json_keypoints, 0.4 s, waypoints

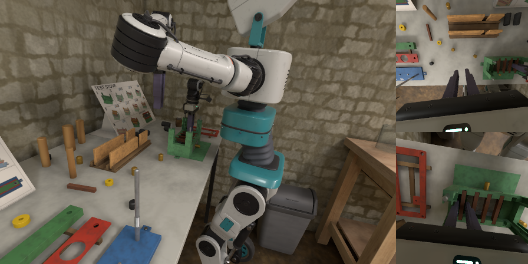R 352 -71 59, 0 0 -100, -21 98 0, 20. L 320 265 272, 0 1 -100, 33 -94 -1, 20. Base. Camera -88 821 430, 38 -86 -34, -90 -43 10
{"right": {"points": [352.4, -71.5, 179.0, 356.4, -90.8, 58.9, 348.0, -51.5, 59.1]}, "left": {"points": [320.2, 264.2, 391.8, 326.9, 245.9, 271.7, 313.7, 283.9, 271.9]}, "base": [0.0, 0.0, 0.000]}

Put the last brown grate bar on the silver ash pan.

{"right": {"points": [347.3, -97.3, 278.5, 349.3, -116.6, 158.4, 346.5, -76.9, 158.6]}, "left": {"points": [367.5, 349.7, 328.7, 374.2, 331.4, 208.6, 361.0, 369.4, 208.8]}, "base": [0.0, 0.1, 0.000]}
